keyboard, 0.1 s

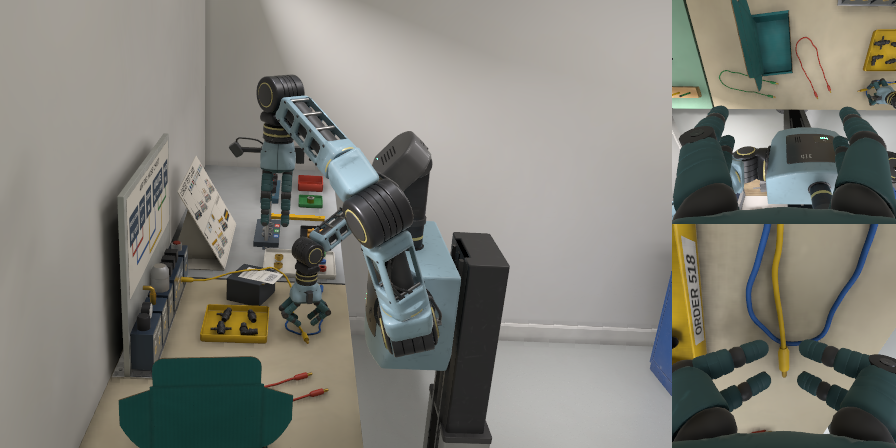R -24 1000 1847, 0 100 0, 96 0 26, 26, tips 19 -21 109, 19 21 109, -19 21 109, -19 -21 109. L -84 488 1366, 0 100 0, -4 0 100, 112, tips 19 66 131, 19 -66 131, -19 -66 131, -19 66 131. Base. Camera 1032, 2 35 94, 100 -6 0

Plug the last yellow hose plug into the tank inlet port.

R> f7 w1 x9 thumb 0 1 0 index 0 -2 -1 middle 0 -2 -1 ring 0 2 -1
